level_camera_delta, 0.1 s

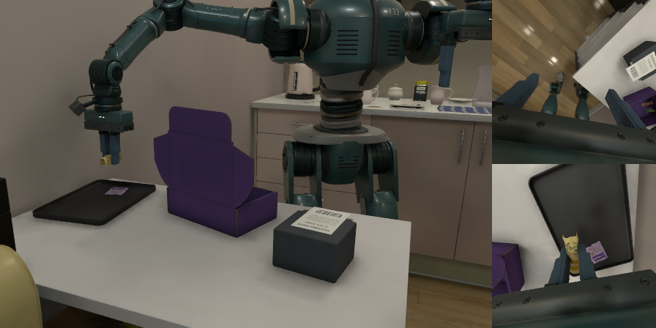R -331 258 1002, -1 100 -2, -93 -1 36, 15. L 426 46 790, 0 100 0, -99 0 -14, 110. Base. Camera 377, 0 26 97, 100 -1 0

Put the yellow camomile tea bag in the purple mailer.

R549481513500507499497 L500500500
